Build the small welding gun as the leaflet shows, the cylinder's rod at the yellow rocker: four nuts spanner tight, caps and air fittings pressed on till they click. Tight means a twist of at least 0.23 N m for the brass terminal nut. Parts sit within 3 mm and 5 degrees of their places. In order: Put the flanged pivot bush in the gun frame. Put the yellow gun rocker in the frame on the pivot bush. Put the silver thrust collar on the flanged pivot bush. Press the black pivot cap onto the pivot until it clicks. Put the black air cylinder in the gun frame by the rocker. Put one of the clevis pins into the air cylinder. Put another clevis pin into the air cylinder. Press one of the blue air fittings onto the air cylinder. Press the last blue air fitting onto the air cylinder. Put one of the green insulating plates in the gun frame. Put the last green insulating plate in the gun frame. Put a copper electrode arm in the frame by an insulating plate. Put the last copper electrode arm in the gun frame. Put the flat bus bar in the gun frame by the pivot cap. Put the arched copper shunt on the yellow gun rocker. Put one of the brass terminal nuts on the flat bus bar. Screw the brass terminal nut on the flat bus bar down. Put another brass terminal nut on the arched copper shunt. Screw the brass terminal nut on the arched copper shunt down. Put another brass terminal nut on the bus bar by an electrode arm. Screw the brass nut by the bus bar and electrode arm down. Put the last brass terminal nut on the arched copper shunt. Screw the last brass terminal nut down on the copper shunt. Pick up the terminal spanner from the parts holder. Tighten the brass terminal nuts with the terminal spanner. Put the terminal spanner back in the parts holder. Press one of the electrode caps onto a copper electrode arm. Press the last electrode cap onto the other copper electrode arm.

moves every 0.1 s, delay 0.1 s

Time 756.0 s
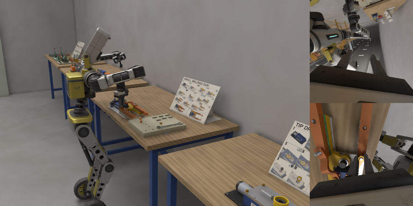C517 R435679810500600500436500423016e472599754 L427600881521506402589457516056e345607928

R499499500500495500510
R499500500500487500509
R499500500500471500500e500499500
R500500500500456500500
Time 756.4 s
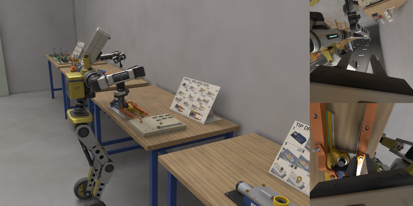C517 R434679810500600500455500411025e472599754 L427600881521506402589457516056e345608928

R501500500500449500500
R501500500500448500500e500500499
R500500500500449500500
R500500500500449500500
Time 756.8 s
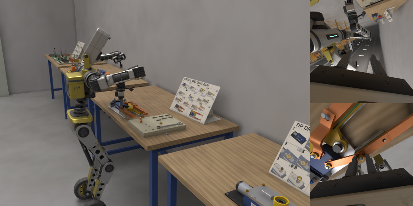C517 R434679810500600500531500405025e472599754 L427600881521506402589457516056e345608928

R500500500500448500500
R500500500500448500500e500500501
R500500500500448500500
R500500500500448500500
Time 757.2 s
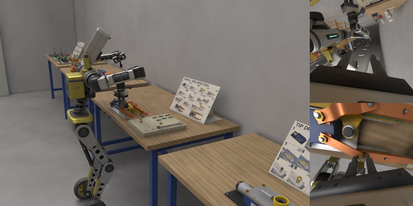C517 R434679810500600500590500456025e473600754 L427600881521506402589457516056e345607928

R500500500500449500500
R500500500500449500500e500499500
R500500500500448500500
R500500500500448500500
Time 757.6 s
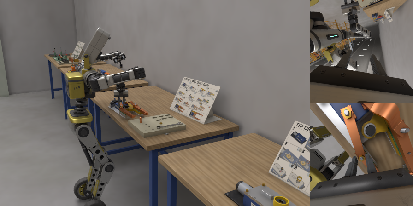C517 R434679810500600500594500533025e473601754 L427600881521506402589457516056e345607928

R500500500500449501500
R500500500500449500500e500499499
R500500500500448500500
R500500500500448500500
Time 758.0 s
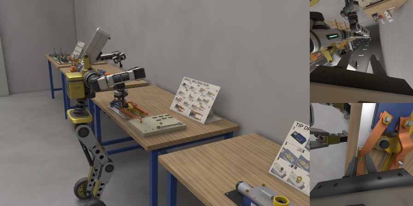C517 R434679810500600500543500590025e473601754 L427600881521506402589457516056e345608928

R500500500500449500500
R500500500500448500500e500499501
R500500500500448500500
R500500500500449500500
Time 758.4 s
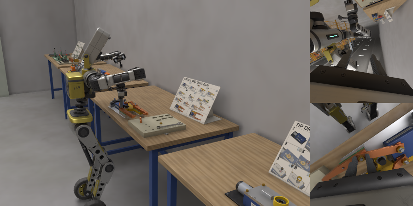C517 R434679810500600500457500590025e473602754 L427600881521506402589457516056e345607928

R500500500500449500500
R500500500500448500500e500498499
R500500500500448500500
R500500500500452500475
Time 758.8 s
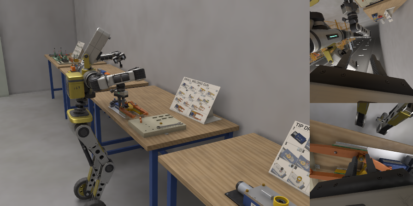C517 R434679810500600500409500542025e473602754 L427600881521506402589457516056e345608928

R500500500500472500500
R500500500500497500500
R499500500500523500500
R500500500500543500500e499496501
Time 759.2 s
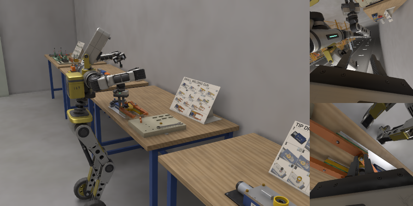C517 R435679810500600500406500533016e473603753 L427600881521506402589457516056e345608928

R500500500500552500500
R500500500500553500500
R500500500500552500500
R500500500500552500500
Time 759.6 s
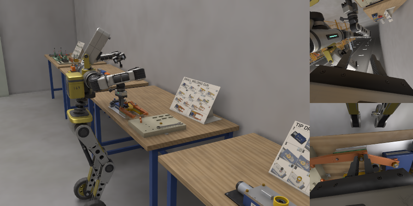C517 R434679810500600500458500591016e473602754 L427600881521506402589457516056e345608928

R500500500500552500500e499498502
R500500500500552500500
R500500500500552500500
R500500500500552500500e500498500
